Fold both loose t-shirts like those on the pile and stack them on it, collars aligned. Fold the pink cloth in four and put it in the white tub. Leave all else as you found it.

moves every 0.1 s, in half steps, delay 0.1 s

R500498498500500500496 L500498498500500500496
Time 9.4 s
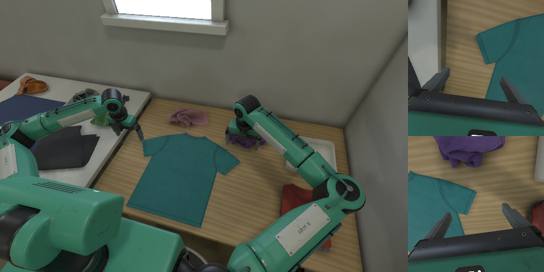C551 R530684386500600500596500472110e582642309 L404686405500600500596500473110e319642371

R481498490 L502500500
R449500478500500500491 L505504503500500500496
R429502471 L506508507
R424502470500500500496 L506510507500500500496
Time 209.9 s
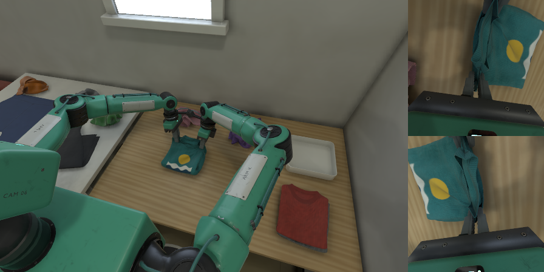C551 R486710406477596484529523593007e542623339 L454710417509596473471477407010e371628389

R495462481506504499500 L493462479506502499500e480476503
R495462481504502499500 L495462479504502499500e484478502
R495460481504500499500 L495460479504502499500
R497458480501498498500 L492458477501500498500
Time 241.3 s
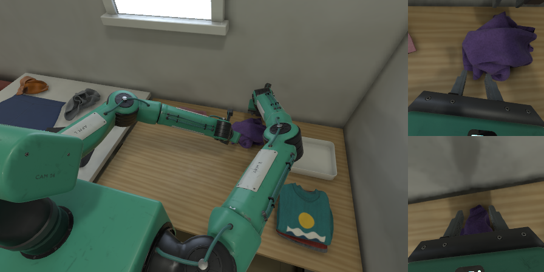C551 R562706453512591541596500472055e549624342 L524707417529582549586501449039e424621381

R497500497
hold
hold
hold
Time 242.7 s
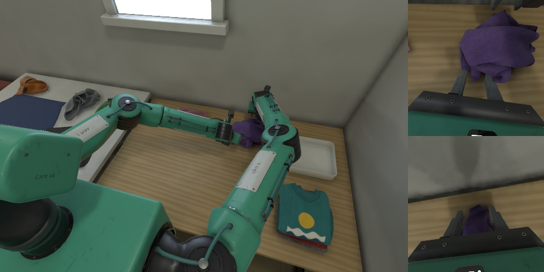C551 R562709453512591540596500472055e548626342 L525710418530582549586500449039e425623379

R495514497 L499512496
R495516497 L499512494e505526495
R497516497 L497512495e499530496
R497514497 L497512497e495528495
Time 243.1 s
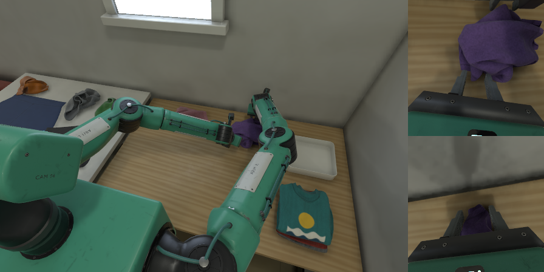C551 R562713453512591541596500472055e546629343 L525713417529582549586500449039e426626379

R497506497
L497500497
hold
hold
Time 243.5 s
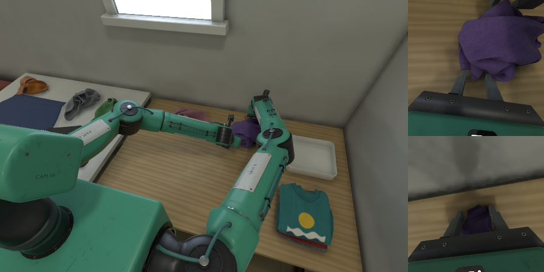C551 R562715453512591541596500472055e545631343 L525715417529582549586500449039e425629379

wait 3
R497498497 L498500500
R497500497
R498500499 L500500500
R498500499 L500500500
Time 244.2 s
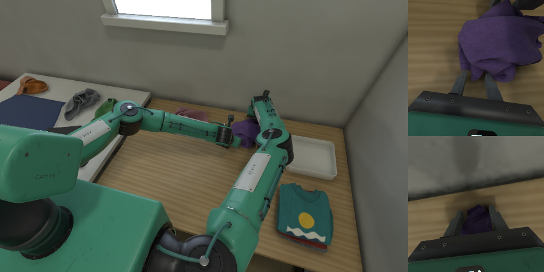C551 R562716453512591541596500472055e545631343 L525715417530582549586500449039e425630378

R498500499
L498502499
R497498497 L498502500
R499500496
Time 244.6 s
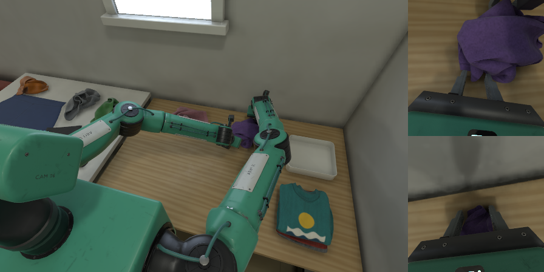C551 R562716453512591541596500472055e543633344 L525716417530582549586500449039e426630378

R500500498 L498500500
R498500499500500500490 L498502500500500500496
R495500497500500500490
R497500497 L500500500
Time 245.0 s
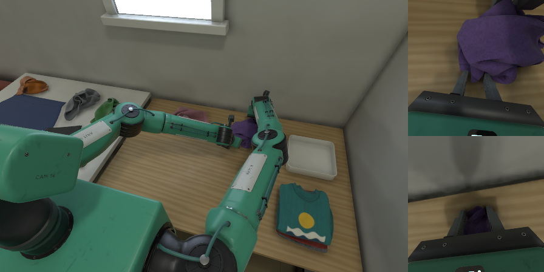C551 R562717454512591540596500472045e542634345 L525716418529582549586500449035e426631378

L500500500
R497500497500500500493 L500502500500500500494
hold
L498500500
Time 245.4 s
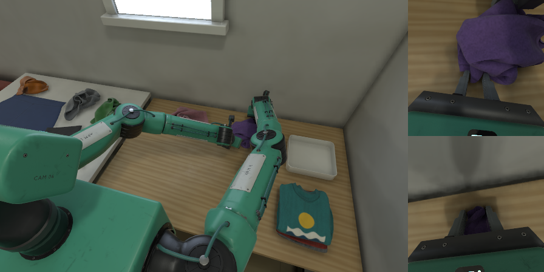C551 R562717454512591540596500472038e541634345 L526717418529582549586500449029e426632377

L499502502
R495502497500500500492 L499500502500500500495
hold
L498500500
